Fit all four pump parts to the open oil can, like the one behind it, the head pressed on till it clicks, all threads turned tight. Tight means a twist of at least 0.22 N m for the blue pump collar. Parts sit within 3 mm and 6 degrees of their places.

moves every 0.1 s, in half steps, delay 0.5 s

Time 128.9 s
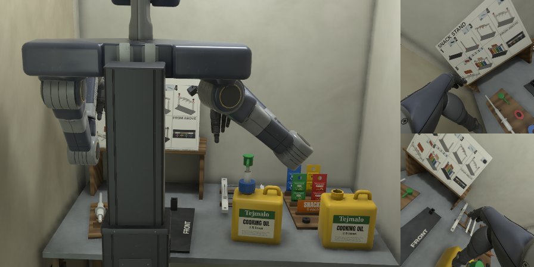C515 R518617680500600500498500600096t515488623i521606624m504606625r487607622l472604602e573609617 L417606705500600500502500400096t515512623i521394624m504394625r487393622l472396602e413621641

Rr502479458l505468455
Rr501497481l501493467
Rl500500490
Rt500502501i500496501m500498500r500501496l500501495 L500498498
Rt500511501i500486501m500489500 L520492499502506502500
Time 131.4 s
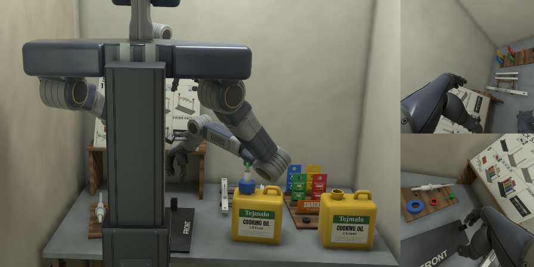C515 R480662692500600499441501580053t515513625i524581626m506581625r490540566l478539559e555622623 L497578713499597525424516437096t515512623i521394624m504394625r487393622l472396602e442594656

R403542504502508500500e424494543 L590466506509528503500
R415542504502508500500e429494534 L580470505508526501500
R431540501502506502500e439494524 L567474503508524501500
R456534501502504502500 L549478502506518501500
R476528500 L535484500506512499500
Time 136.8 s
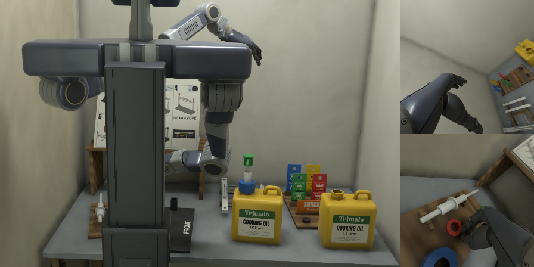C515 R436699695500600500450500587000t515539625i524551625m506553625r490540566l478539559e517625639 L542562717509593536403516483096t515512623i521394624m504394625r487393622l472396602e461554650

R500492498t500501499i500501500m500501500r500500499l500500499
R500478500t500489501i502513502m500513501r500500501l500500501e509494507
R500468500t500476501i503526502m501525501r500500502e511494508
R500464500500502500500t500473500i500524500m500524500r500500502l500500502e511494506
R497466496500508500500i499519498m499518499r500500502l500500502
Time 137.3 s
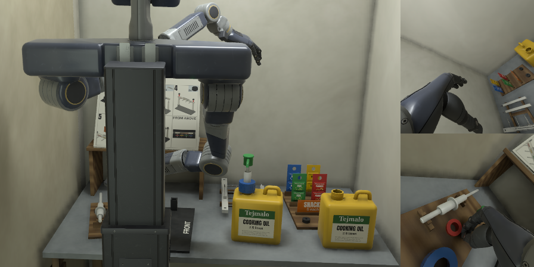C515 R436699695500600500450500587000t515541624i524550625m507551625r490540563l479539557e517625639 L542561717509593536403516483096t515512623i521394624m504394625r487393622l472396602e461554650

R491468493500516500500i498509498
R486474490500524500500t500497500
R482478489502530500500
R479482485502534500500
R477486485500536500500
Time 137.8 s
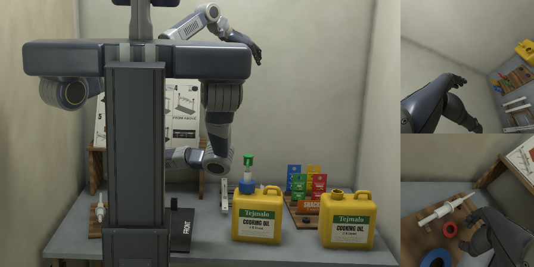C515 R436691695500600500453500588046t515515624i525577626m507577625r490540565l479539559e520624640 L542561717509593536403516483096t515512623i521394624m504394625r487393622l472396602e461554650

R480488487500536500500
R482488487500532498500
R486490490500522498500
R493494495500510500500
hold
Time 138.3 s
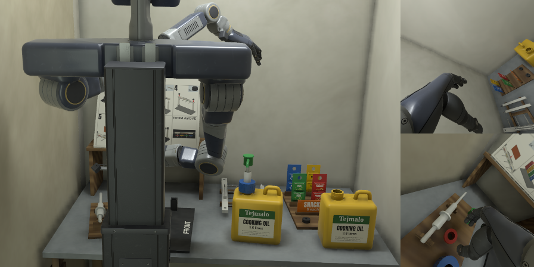C515 R431686692499600500480500598054t515512624i524581625m506581625r490540566l478539560e511624640 L542562717509593536403516483096t515512623i521394624m504394625r487393622l472396602e461554650

hold
hold
hold
hold
hold
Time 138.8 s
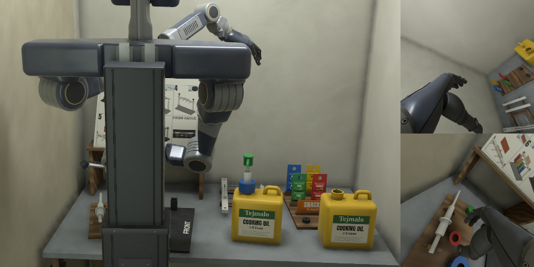C515 R428684690500600500497500600054t515512624i524581625m506581625r490540566l478539560e505622640 L542561717509593536403516483096t515512623i521394624m504394625r487393622l472396602e461554650

R500524498
R500548498
R499552496e486498498
R500544498
R500538498
R500532498
R500518498
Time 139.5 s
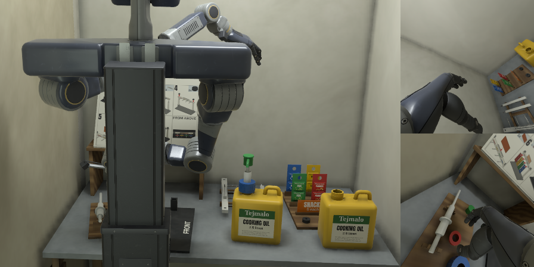C515 R429688690500600500497500600054t515512624i524581625m506581625r490540566l478539560e504623640 L542561717509593536403516483096t515512623i521394624m504394625r487393622l472396602e461554650

hold
hold
hold
hold
Rt500506500i500495500m500495500
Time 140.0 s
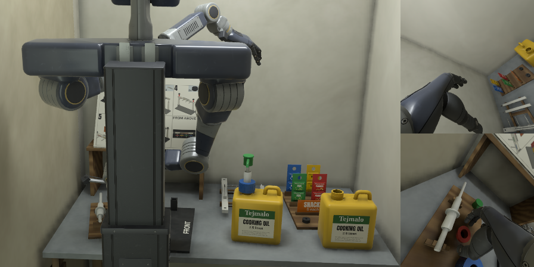C515 R429699690500600500497500600054t515512624i524581625m506581625r490540566l478539560e501622639 L542561717509593536403516483096t515512623i521394624m504394625r487393622l472396602e461554650

hold
Rt500506500i500495500m500495500
Rt500504500i500496500m500496500
Rt500504500i500496500m500496500
Rt500504500i500496500m500496500
Rt500504500i500496500m500496500
Rt500501500i500496500m500496500
Rt500502499i500501500m501500500
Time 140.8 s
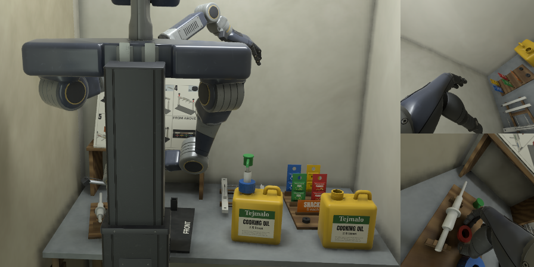C515 R429699690500600500497500600042t515518624i524576625m506576625r490540566l478539560e501622639 L542561717509593536403516483096t515512623i521394624m504394625r487393622l472396602e461554650

Rt500507499i500499500m500499500r500500498l500500498
Rr500500497
Ri500497500m500497499l501500497
Rt501505499m500496499r500500497
Ri499496499r500500497l501501498
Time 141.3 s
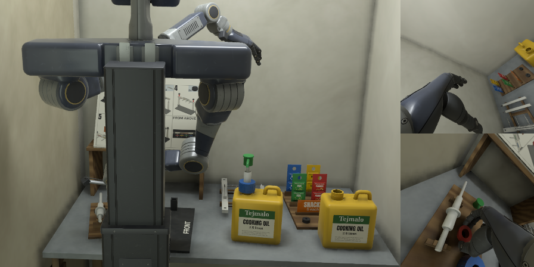C515 R429699690500600500497500600036t515521625i524571625m506571625r490540566l478539560e501622639 L542561717509593536403516483096t515512623i521394624m504394625r487393622l472396602e461554650

Rl500500498
R500484498
R500458498t500506499i500498500r500501499l500501498
R514440500500504498500
R541432501500512498500
R565436504500518498500r499501499e552512498
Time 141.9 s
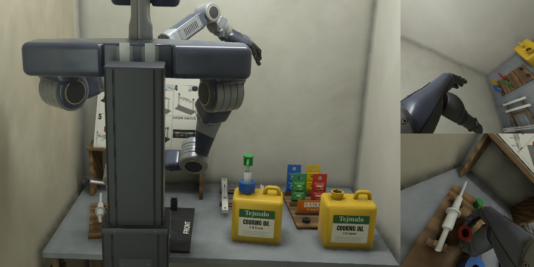C515 R429699690500600500497500600034t515522624i524571625m506572625r490540561l479540556e501622639 L542561717509593536403516483096t515512623i521394624m504394625r487393622l472396602e461554650

R586450504499524496500e555514491
R596460507499526496500e554516481
R598464506499528496500
R600466506499528494500
R600466506499528494500
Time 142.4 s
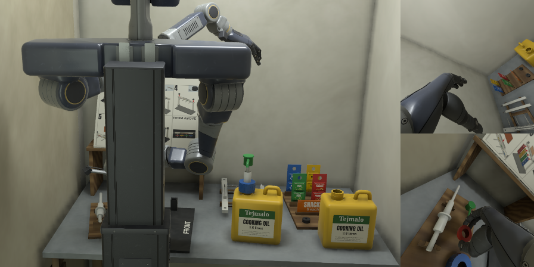C515 R435686691500600500503500600034t515522624i524571626m506571625r490541560l479541554e510625639 L542561717509593536403516483096t515512623i521394624m504394625r487393622l472396602e461554650

R600466506499528494500
R599468508499528494500e535508478
R599470508497528494500e532504483
R600470506497528496500e527504479
R600468506497526496500
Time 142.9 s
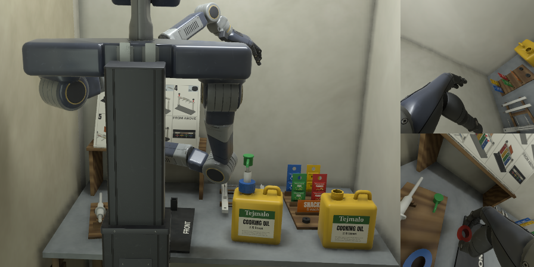C515 R462675693504600499528500596034t515522624i524571626m506571625r490541559l479541553e524629630 L542561717509593536403516483096t515512623i521394624m504394625r487393622l472396602e461554650

R600468504497526494500
R600468502497526496500
R600470502499524496500
R599470500499522496500e524498488
R599470496498522498500e527496490
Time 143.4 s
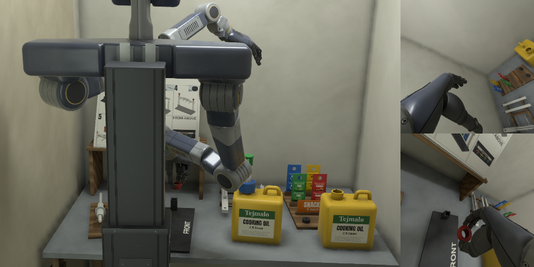C515 R490666695506600496553500585034t515522624i524571626m506571625r490541559l479541553e532632623 L542562717509593536403516483096t515512623i521394624m504394625r487393622l472396602e461554650

R600470494498520498500e522498488
R602472491500518498500e520498485
R601472488500516498500e520498485
R599472484500516498500e520498485
R598474482500514498500e519498483
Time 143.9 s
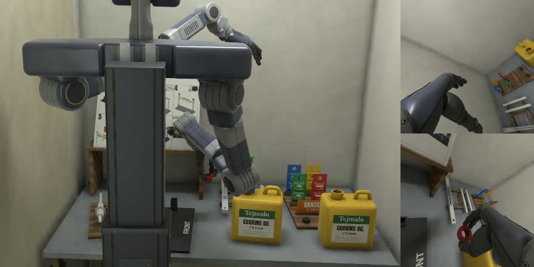C515 R519658696507599492571500571034t515522624i524571626m506571625r490541559l479541553e538632618 L542562717509593536403516483096t515512623i521394624m504394625r487393622l472396602e461554650

R600476480502510500500e519498481
R599476474502508500500e518498477
R598476470502506500500e517498477
R598478466e514498475
R597480460504500501500e514498473
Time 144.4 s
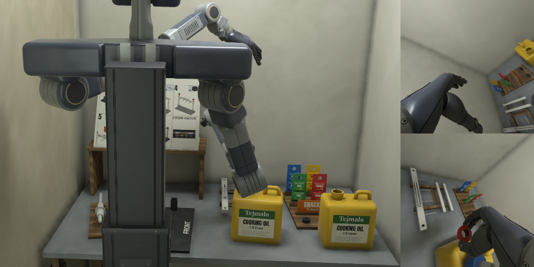C515 R547650693506599490581500558034t515522624i524571626m506571625r490541559l479541553e543632613 L542562717509593536403516483096t515512623i521394624m504394625r487393622l472396602e461554650

R594482456504498501500e514498471
R594484454504496501500
R594486452505494503500
R591486451507494503500
R591488451506494501500
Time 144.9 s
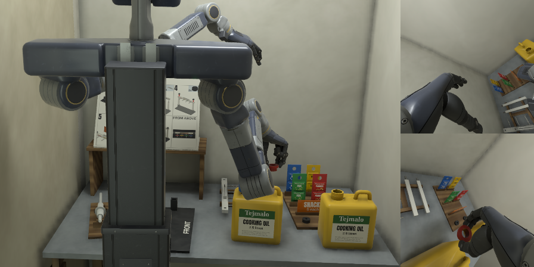C515 R576644685505600492584500554034t515522624i524571626m506571625r490541559l479541553e547631605 L542561717509593536403516483096t515512623i521394624m504394625r487393622l472396602e461554651

R591492451504494501500e531486479
R584498456505494503500e531484481
R571502462504494501500e524486486
R550508472
R529514481502498500500
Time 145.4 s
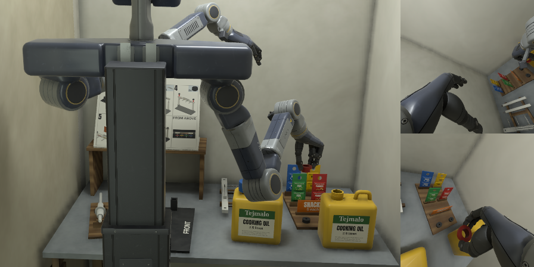C515 R602641673502600497582500558034t515522624i524571626m506571625r490541559l479541553e551630599 L542561717509593536403516483096t515512623i521394624m504394625r487393622l472396602e461554651

R515512490
hold
hold
hold
hold
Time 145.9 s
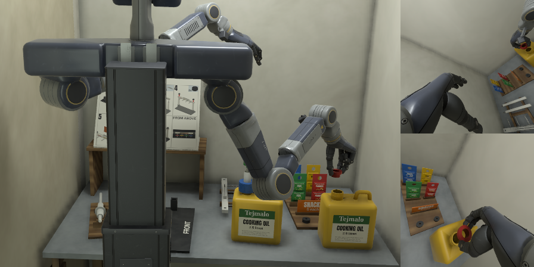C515 R622642663500600500579500562034t515522624i524571626m506571625r490541559l479541553e556628595 L542561717509593536403516483096t515512623i521394624m504394625r487393622l472396602e461554651

hold
hold
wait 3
R497518496
R497536496
R497542496
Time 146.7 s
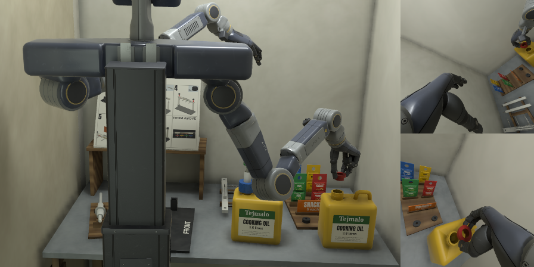C515 R623643663500600500579500562034t515522624i524571626m506571625r490541559l479541553e556628595 L542562717509593536403516483096t515512623i521394624m504394625r487393622l472396602e461554651

R497538496500500500500
R496528499
R496516499
R496508499
hold
hold
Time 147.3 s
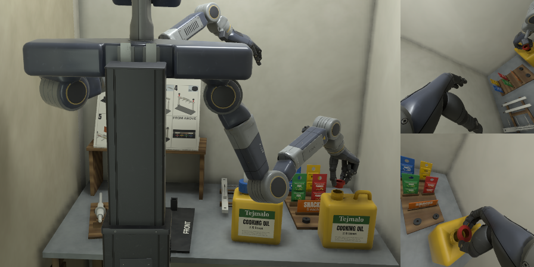C515 R623652662500600500579500562034t515522624i524571626m506571625r490541559l479541553e552630594 L542561717509593536403516483096t515512623i521394624m504394625r487393622l472396602e461554651

R498500500
R500500500
R502498498t502506499i500497499m500497499
R501500496
R501500494
R497500494
hold
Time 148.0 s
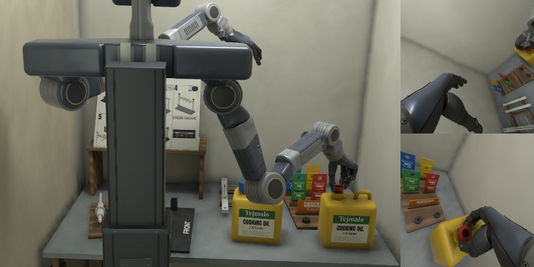C515 R623655663500600500579500562034t515522624i524571625m506571625r490541559l479541553e551631594 L542561717509593536403516483096t515512623i521394624m504394625r487393622l472396602e461554651

R498500498
R498500500
R498502500t499505499
hold
hold
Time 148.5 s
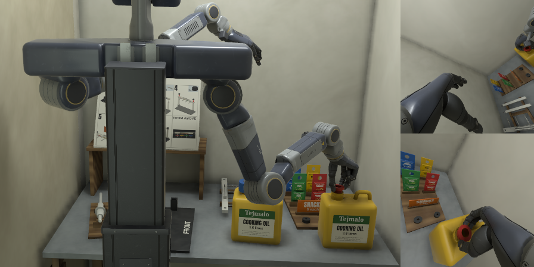C515 R623655662500600500579500562034t516522624i524571625m506571625r490541559l479541553e550631594 L542561717509593536403516483096t515512623i521394624m504394625r487393622l472396602e461554651

R498502498
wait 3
R498498498500506500500
R498496498500512500500
R498496498500518500500
R498496498500522500500
R498498498500516500500
R498500498
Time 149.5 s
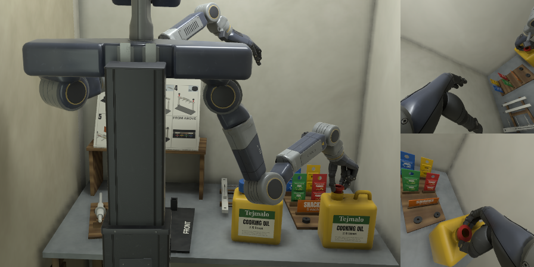C515 R623655662500600500580500560034t516522624i524571625m506571625r490541559l479541553e550631594 L542561717509593536403516483096t515512623i521394624m504394625r487393622l472396602e461554651

R498502498
hold
R498502498
hold
Rt502506500i499497500
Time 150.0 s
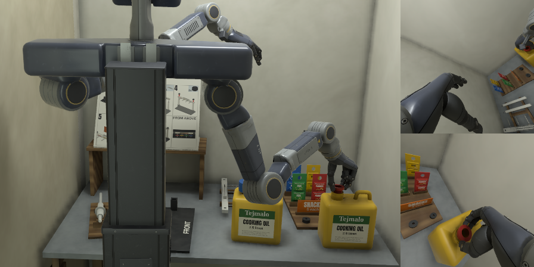C515 R623655662500600500587500549033t514522624i524571625m506570625r490541559l479541553e549631596 L542561717509593536403516483096t515512623i521394624m504394625r487393622l472396602e461554651

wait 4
R500488498e510494496
R500474498e515492495
R499464496502500500500
R497468496504500499500
R497478496
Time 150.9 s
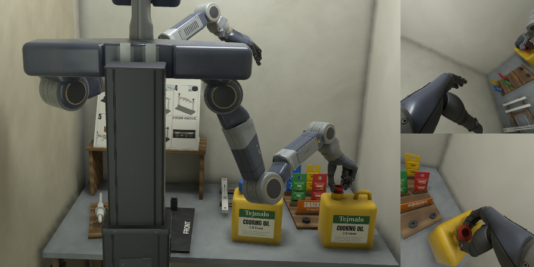C515 R623655662500600500587500549033t514523625i524571625m506570625r490541559l479541553e549631596 L542561717509593536403516483096t515512623i521394624m504394625r487393622l472396602e461554651

hold
hold
hold
hold
hold
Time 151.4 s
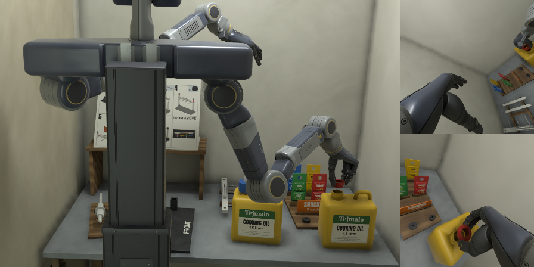C515 R623649662500600501587499549033t515523625i524571625m506570625r490541559l479541553e552630595 L542561717509593536403516483096t515512623i521394624m504394625r487393622l472396602e461554651

hold
R499514496500500502500
R501532496503500504500
R501530496
R499520496
R495510497
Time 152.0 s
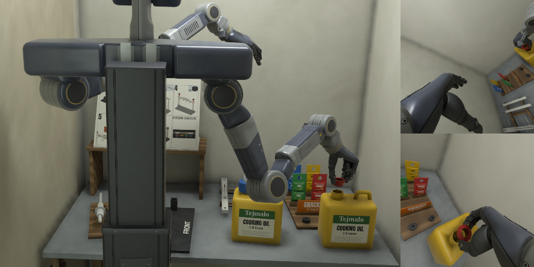C515 R623648662500600501587499549033t515523625i524571625m506570625r490541559l479541553e552630595 L542561717509593536403516483096t515512623i521394624m504394625r487393622l472396602e461554651

R494502499
R496502501
R500502502
hold
R502500498
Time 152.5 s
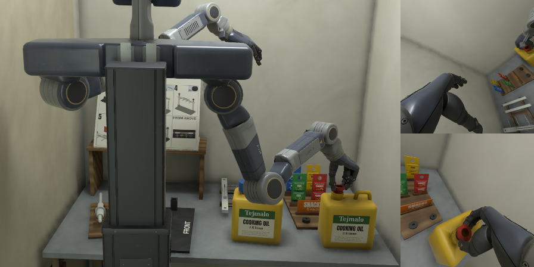C515 R623655662498600503587500549033t515523625i524571625m506570625r490541559l479541553e549631595 L542561717509593536403516483096t515512623i521394624m504394625r487393622l472396602e461554651

R501500496
R499502494
R495502495
hold
hold
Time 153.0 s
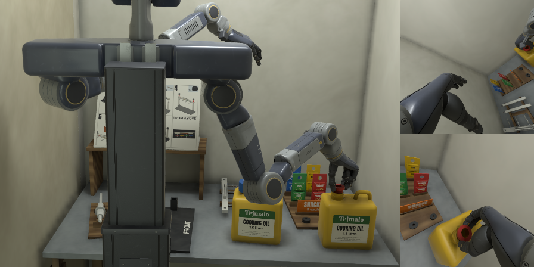C515 R623655662498600503587500549033t515522625i524571625m506570625r490541559l479541553e550631595 L542561717509593536403516483096t515512623i521394624m504394625r487393622l472396602e461554651

R498502498
R498504498
R498504498
hold
hold
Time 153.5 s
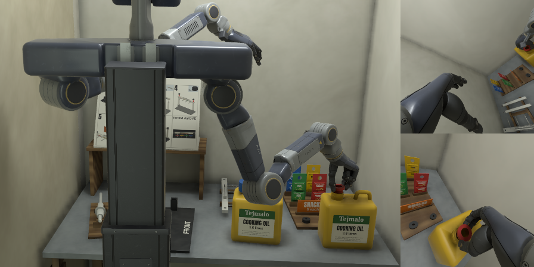C515 R623655662499600503587500549033t516523625i524571625m506570625r490541559l479541553e549631595 L542561717509593536403516483096t515512623i521394624m504394625r487393622l472396602e461554651

hold
hold
hold
R500484498500500502500
R500470498501500504500
